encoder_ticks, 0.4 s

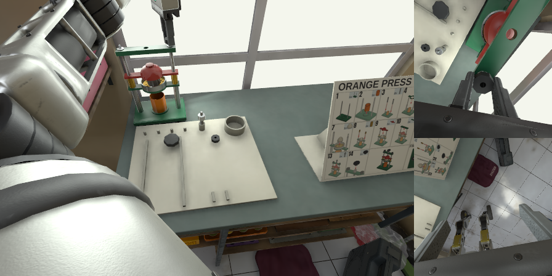R joints 124 33 -109 73 -63 99 -143, 505 -211 406, 0 0 -100, 0 -100 0, 110. L joints 96 51 -76 30 75 -102 -44, 503 568 296, 0 0 -100, 36 93 0, 29. Torso joints 469. Base. Head 41 48. Camera 99 52 540, 50 44 -74, 66 -75 0
3458,2426,809,2882,1327,3170,426,110,3137,2631,1188,2386,2905,883,1547,29,469,0,0,2048,2519,2594

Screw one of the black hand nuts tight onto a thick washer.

3459,2426,809,2882,1327,3171,426,110,3136,2642,1179,2408,2915,887,971,0,468,0,0,2048,2518,2594
